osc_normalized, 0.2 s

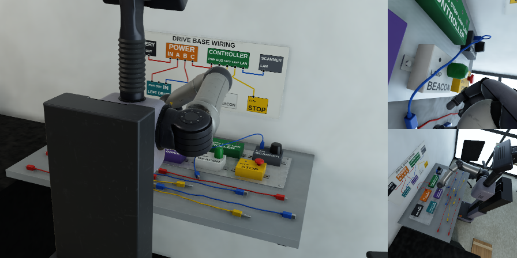R 457 -52 82, -51 -32 -80, 62 -78 -7, 16, tips 12 20 104, 13 59 105, 5 36 62, -8 34 55. Base. Camera -852 -460 735, 88 28 -38, 33 -94 5

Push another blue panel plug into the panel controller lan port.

[-0.039, -0.020, -0.077, -0.006, 0.001, 0.000, 0.82, 0.003, 0.022, -0.003, 0.004, -0.025, -0.003, 0.000, 0.000, 0.000, 0.000, 0.000, 0.000, 0.000, 0.000, 0.000]
